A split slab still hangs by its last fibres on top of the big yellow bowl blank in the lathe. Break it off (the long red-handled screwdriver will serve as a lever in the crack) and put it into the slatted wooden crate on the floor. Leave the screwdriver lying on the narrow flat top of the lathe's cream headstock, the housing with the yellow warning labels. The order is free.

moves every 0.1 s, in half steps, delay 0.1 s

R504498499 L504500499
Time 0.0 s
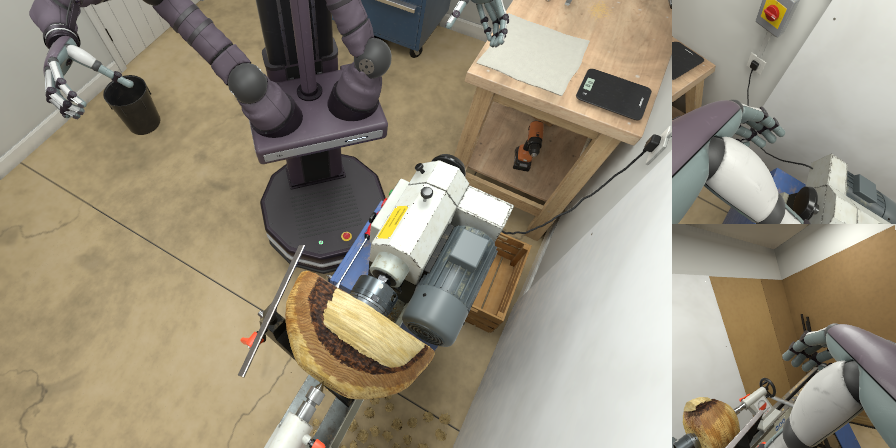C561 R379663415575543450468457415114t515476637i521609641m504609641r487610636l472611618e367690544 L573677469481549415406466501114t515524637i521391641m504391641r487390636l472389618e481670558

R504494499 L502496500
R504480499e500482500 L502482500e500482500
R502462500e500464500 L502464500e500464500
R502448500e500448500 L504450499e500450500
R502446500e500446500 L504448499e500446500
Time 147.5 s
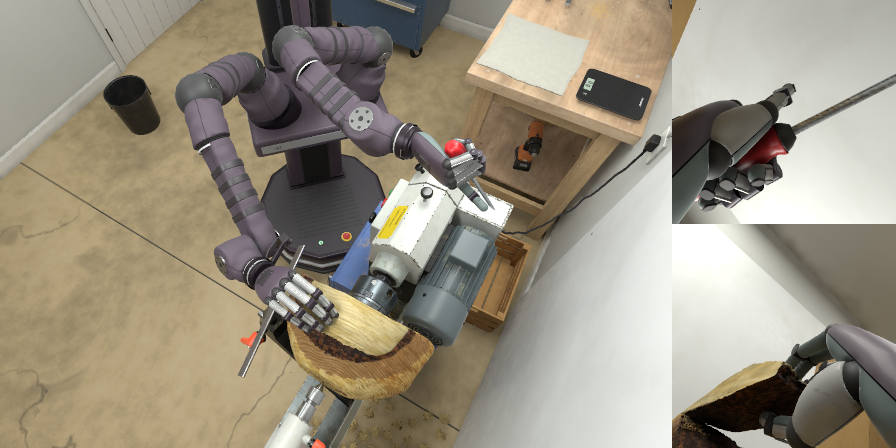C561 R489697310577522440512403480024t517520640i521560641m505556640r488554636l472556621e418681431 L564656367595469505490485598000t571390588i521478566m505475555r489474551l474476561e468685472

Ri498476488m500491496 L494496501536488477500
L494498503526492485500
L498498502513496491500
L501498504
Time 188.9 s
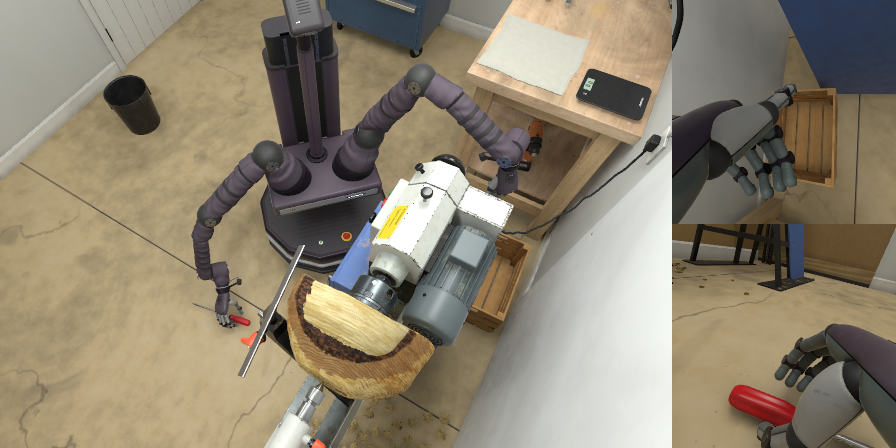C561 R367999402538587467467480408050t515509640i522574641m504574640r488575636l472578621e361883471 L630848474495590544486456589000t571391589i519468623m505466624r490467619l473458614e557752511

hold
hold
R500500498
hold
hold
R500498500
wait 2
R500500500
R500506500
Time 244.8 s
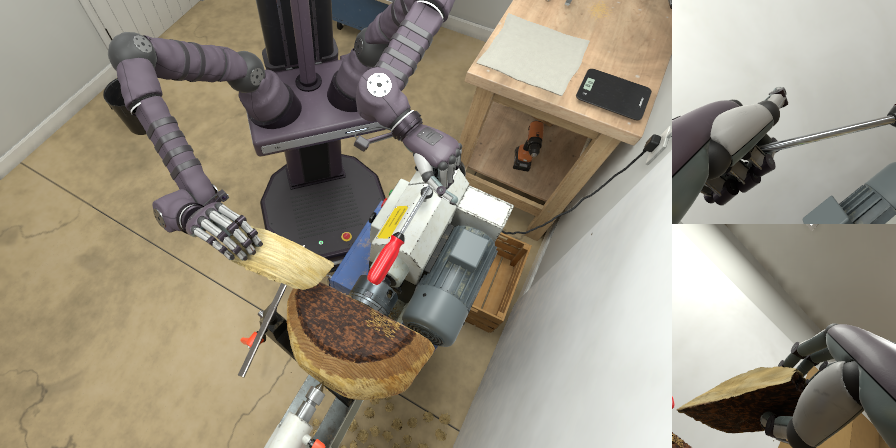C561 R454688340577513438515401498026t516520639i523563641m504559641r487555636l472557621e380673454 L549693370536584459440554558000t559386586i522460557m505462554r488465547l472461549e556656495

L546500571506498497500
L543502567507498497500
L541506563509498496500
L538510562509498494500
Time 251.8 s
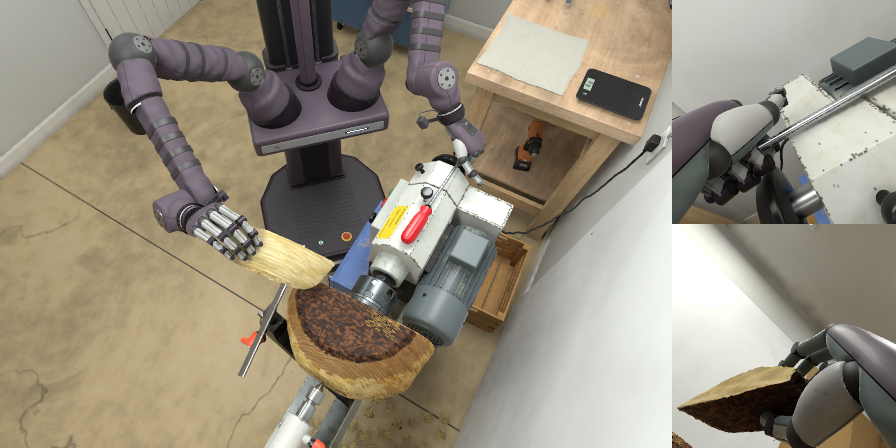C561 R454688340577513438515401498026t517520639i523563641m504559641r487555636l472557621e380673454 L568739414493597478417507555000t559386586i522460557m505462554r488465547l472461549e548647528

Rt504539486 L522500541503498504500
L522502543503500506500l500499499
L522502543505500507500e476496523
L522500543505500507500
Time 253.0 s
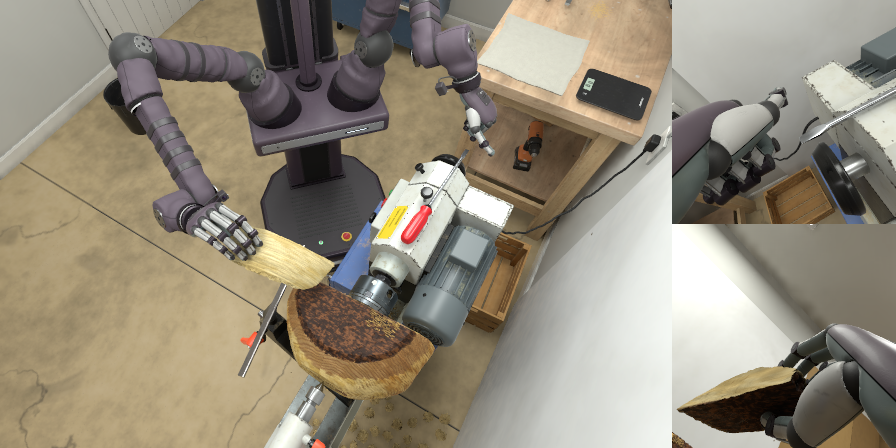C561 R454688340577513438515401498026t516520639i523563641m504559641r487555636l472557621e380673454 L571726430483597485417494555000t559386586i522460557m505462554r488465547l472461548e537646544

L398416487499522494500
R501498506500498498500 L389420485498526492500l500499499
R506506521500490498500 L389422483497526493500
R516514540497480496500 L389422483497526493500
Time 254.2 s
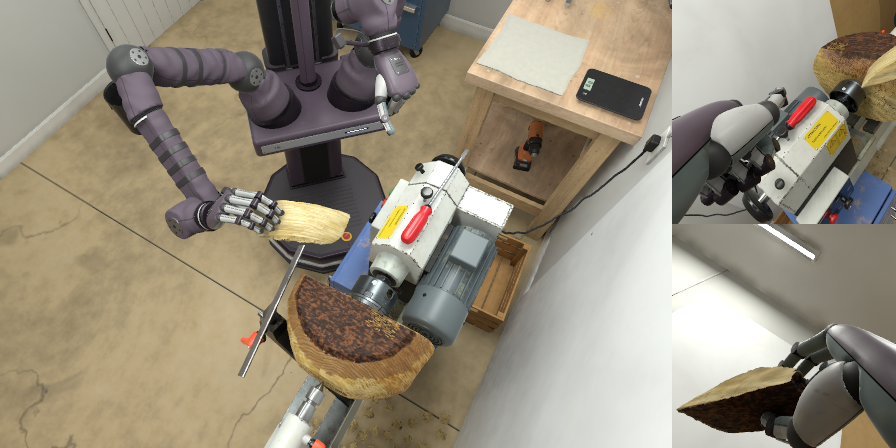C561 R464697362595505468507400506026t516520639i523563641m504559641r487555636l472557621e376681450 L514691414491599486448508585000t559386586i522460557m505462554r488465547l472462546e544646529

R531526567497466493500 L401490411495522495500
R531526565497466493500 L401492411495522495500
R528524560497470493500e495536474 L406494416495522495500l499499499
R524520548497474494500 L414494423495520495500
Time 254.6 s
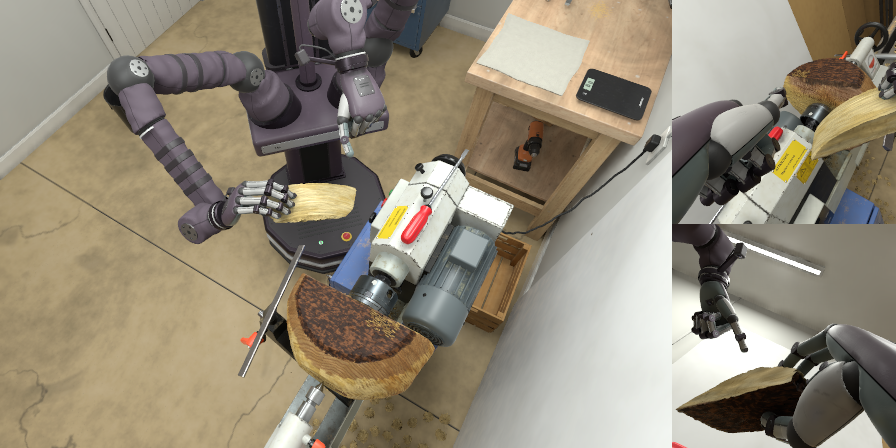C561 R469702374599500487501400508026t516520639i523563641m504559641r487555636l472557621e375686446 L497690398493599485461511591000t559386586i522460557m505462554r488465547l472462546e547650504

R515510534 L431494438495516497500
R508502519 L446496453497512496500l500499499
L468498473
R503498504500498498500
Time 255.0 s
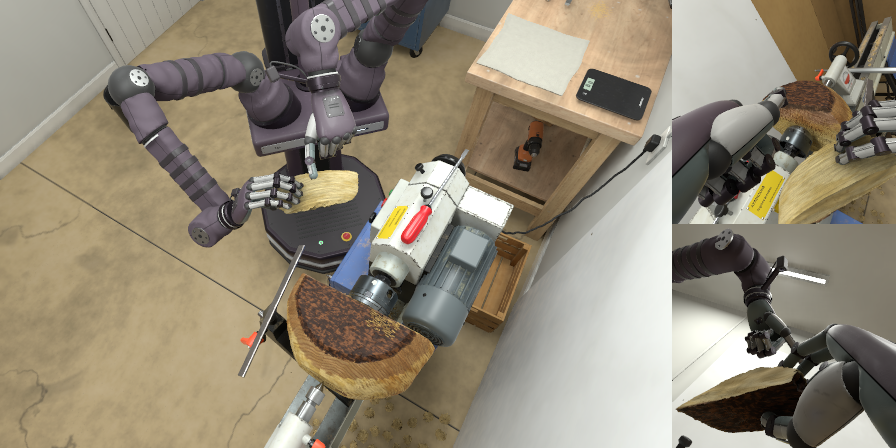C561 R472705379600498496499400510026t516520639i523563641m504559641r487555636l472557621e375688445 L485689387494599484470513594000t559386586i522460557m505462554r488465547l471462545e544653490

Ll500499499
hold
L503498504
Ll500499499
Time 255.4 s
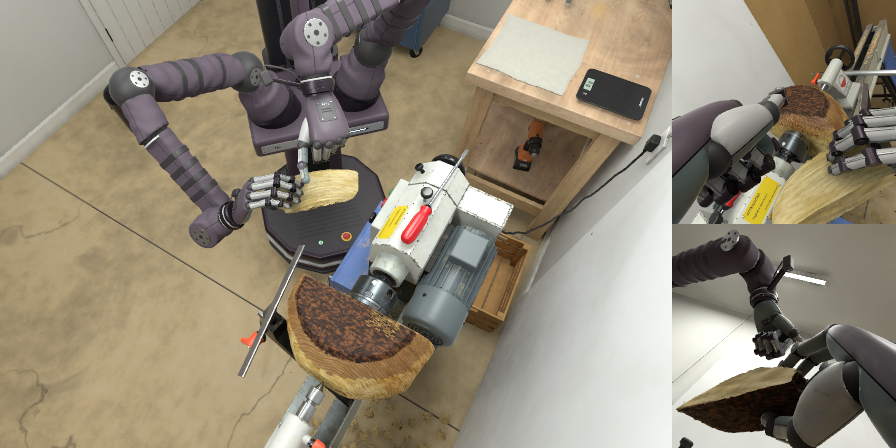C561 R472705379600498497498401510026t516520639i523563641m504559641r487555636l472557621e375688444 L484689386494599484471514595000t559386586i522460557m505462554r488465547l472462544e543654490

hold
hold
R502498502
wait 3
Li500499497m500498497r499498498
Lt512509507i499508507m500502500r499499498
Lt523537526i498509544m500508526r501508511l500506502
Lt510578546i498469580m499485569r502506552l503518526
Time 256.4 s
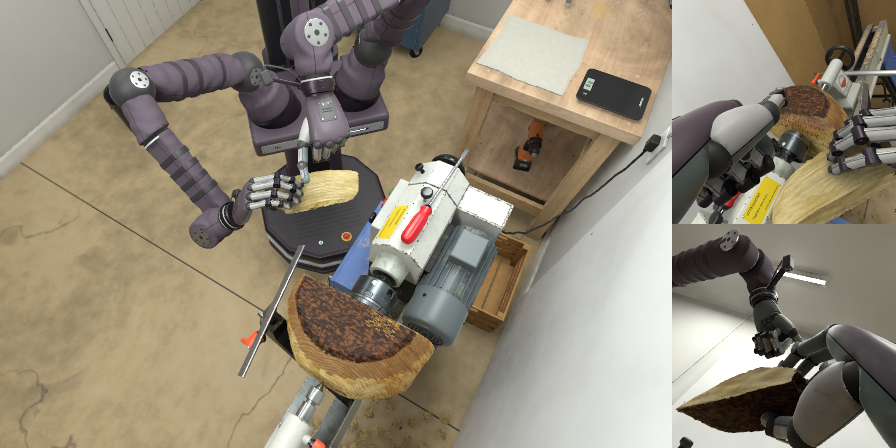C561 R472705379600498497498400510026t516520639i523563641m504559641r487555636l472557621e375688444 L484689386494599484471514595000t566392591i522466561m505464554r488465546l472463544e543654490

Lt464609545i499431571m499439581r501462586l503503564
Lt435598524i501431534m499423554r498416572l501450577
Lt447558504i501463505l494408543
Lt477524496i501483499m500478501l497432510
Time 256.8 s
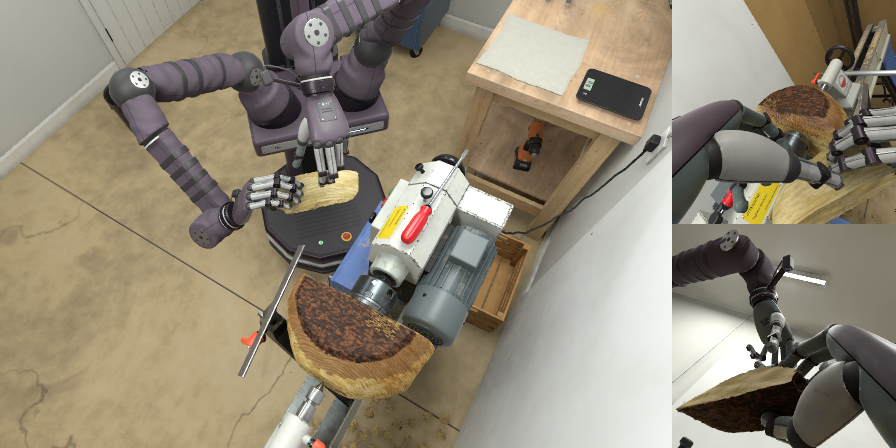C561 R472705379600498497498400510026t516520639i523563641m504559641r487555636l472557621e375688444 L484689386494599484471514595092t529510642i521403642m504404641r488413637l473444624e543654490

Lt493508497i500490499m500492500r500489499l500471494
Ll501492496
Ll500494497
hold
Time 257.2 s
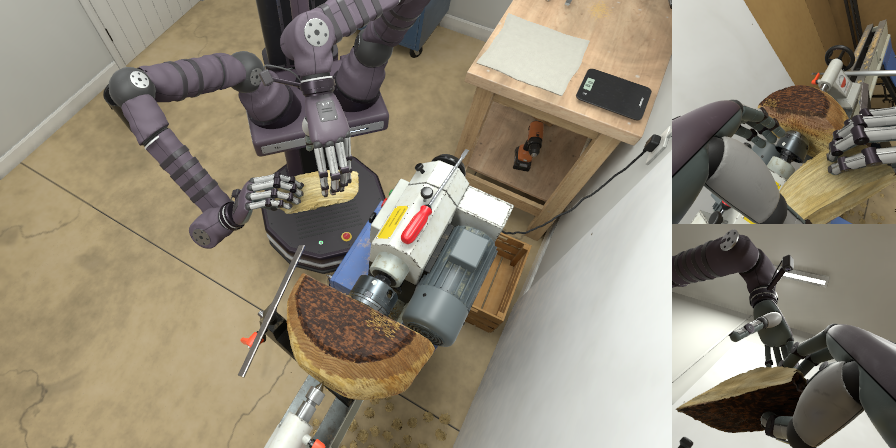C561 R472705379600498497498400510026t516520639i523563641m504559641r487555636l472557621e375688444 L484689386494599484471514595114t516524637i521391641m504391641r488390636l472393620e543654490

L500510500t500496502i500505500m500505500r500505500l500503501
L499532496l501504502
L497556493t500496502i500505500r500504500
L496572491500498502500t500496501i500504500m500504500r500504500l500501500
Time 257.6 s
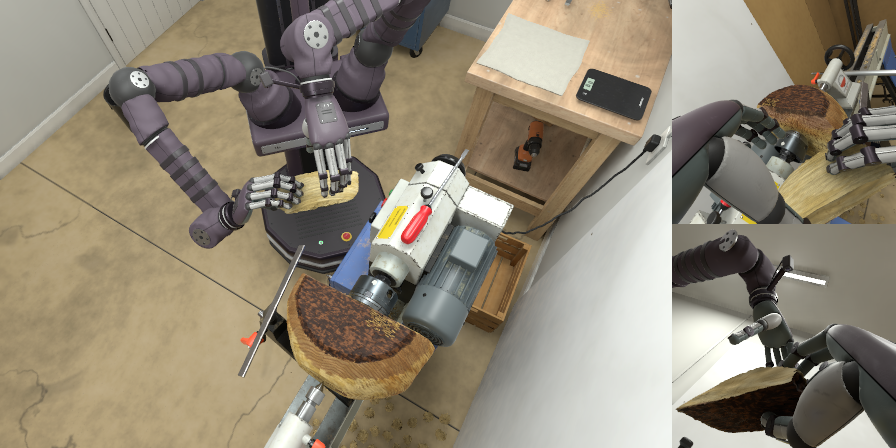C561 R472705379600498497498401510026t516520639i523563641m504559641r487555636l472557621e375688444 L483692385494599484471514595111t516521639i521395641m504395641r488395636l472394621e544654489

L494572491t500491503m500501500r500503500e508512478
L497564493t500498501m500502500
L499554494t500494502i500504501m500502500
R503498504 L499548496t499503499i501500500m500501500
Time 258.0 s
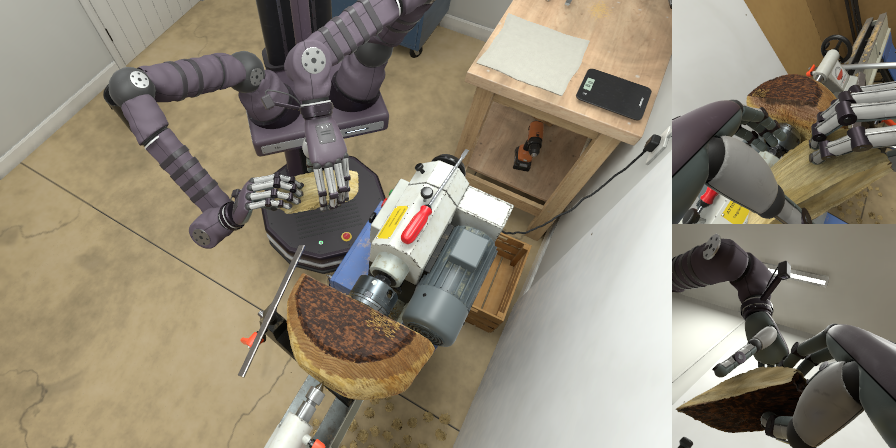C561 R472705379600498497498400510026t516520639i523563641m504559641r487555636l472557621e375688444 L482704383494599484470513594102t516515641i521399641m504398641r488398636l472395621e545656486

L500538498t500496501i500504500m500501500
L500522500t500489502i500507500m500503500
Lt500503499i500498500m499500500
R503496504
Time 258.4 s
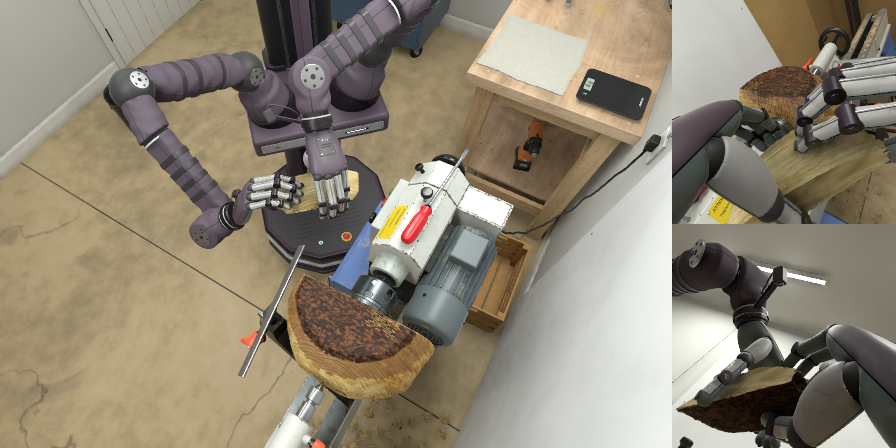C561 R472705379600498497498400510026t516520639i523563641m504559641r487555636l472557621e375688444 L482711382494599484470513594090t515508642i521405641m504400641r488398636l472395621e545656485

hold
hold
Lt500498500i500504500m500504500r500504500l500505500
Lt500497500
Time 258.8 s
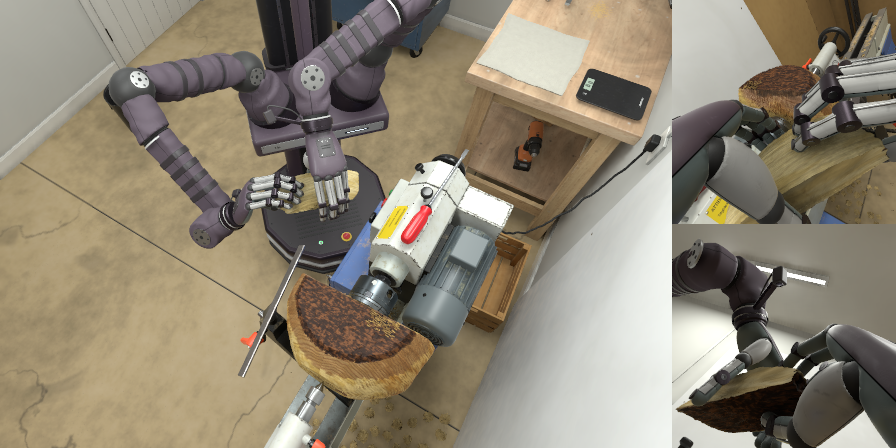C561 R472705379600498497498400510026t516520639i523563641m504559641r487555636l472557621e375688444 L482711382494598484470513594102t515516640i521400641m504400641r488399636l472397621e545656485

Lt500497500i500504500m500505500r500505500l500504500
Lt500497500i500504500m500505500r500505500l500504500
Lt500497500i500504500m500505500r500505500l500504500
Li500504500m500505500r500505500l500504500
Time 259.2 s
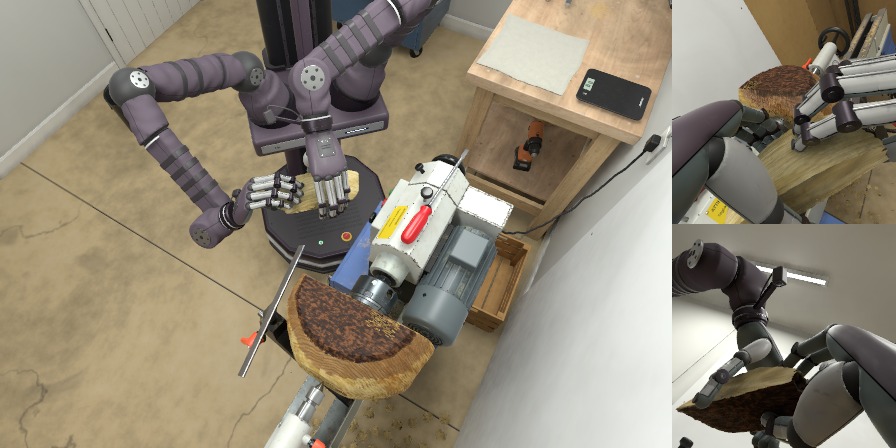C561 R472705379600498497498400510026t516520639i523563641m504559641r487555636l472557621e375688444 L482711382494598484470513594091t515512640i521406641m504406641r488406636l472404621e545656485

Lt500497500i500504500m500505500r500505500l500504500
Li500504500m500505500r500505500l500504500
Lt500497500i500504500m500505500r500505500l500504500
Lt500497500i500504500m500505500r500505500l500504500
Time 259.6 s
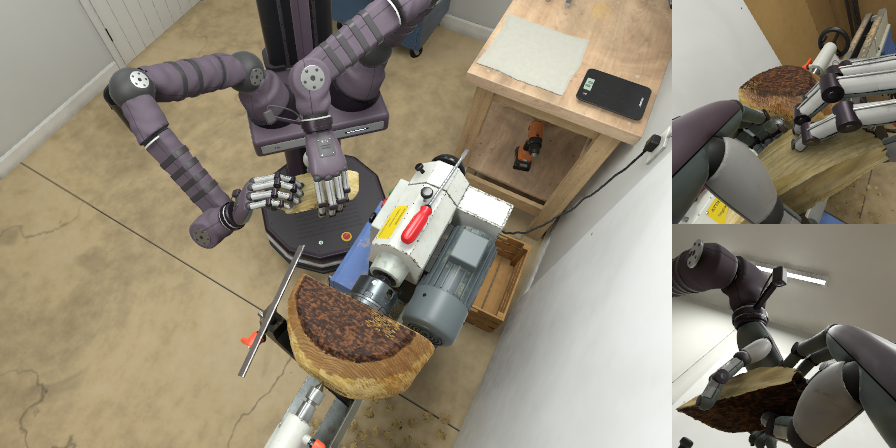C561 R472705379600498497498400510026t516520639i523563641m504559641r487555636l472557621e375688444 L482711382494598484470513594082t515509640i521411641m504413641r488412636l472409621e545656485

Lt500497500i500504500m500505500r500505500l500504500
Lt500502500i500505500m500505500r500505500l500504500
Rt506539486i496473488m501489496 Li500505500m500506500r500505500l500504500
Li500505500m500506500r500505500l500504500
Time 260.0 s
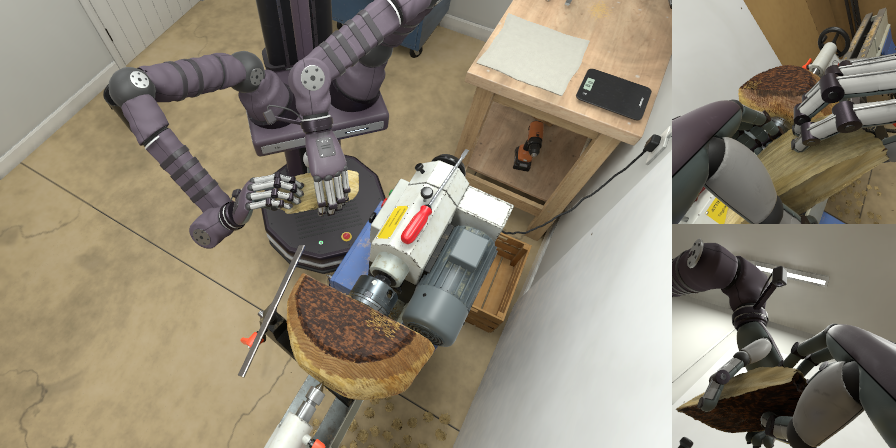C561 R472705379600498497498400510026t516520639i522563641m504559641r487555636l472557621e375688444 L482711382494598484470513594076t515509640i521417641m504420641r488418636l472414621e545656485

Lt500502500i500505500m500506500r500505500l500504500
Ri499475489m501491496 Li500505500m500506500r500505500l500504500
Lt500502500i500505500m500506500r500505500l500504500
Li500506500m500506500r500505500l500505500
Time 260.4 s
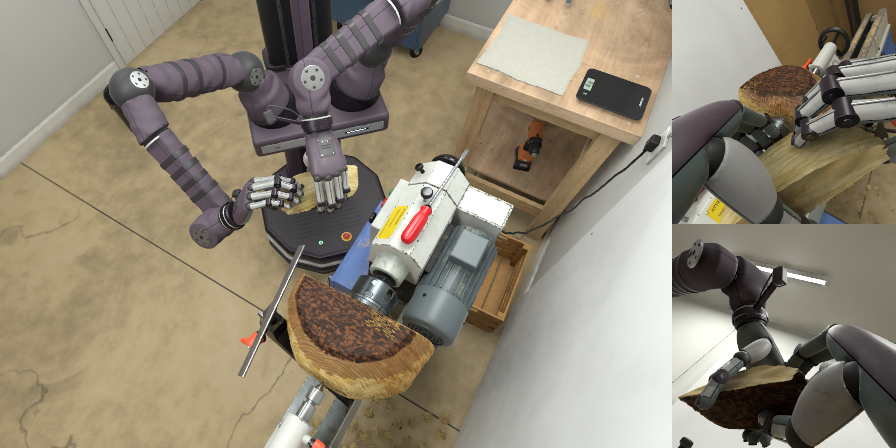C561 R472705379600498497498401510026t519520639i519563641m505558641r487555636l472557621e375688444 L482711382494598484470513594071t515511640i521423641m504428641r488425636l473419621e545656485

Rt501539486 Lt500502500i500506500m500506500r500505500l500505500
Li500500499m500506500r500505500l500505500
Lt500501499m500506499r500505500l500505500
Rt500539486 Lt500501500m500506500r500505500l500500499
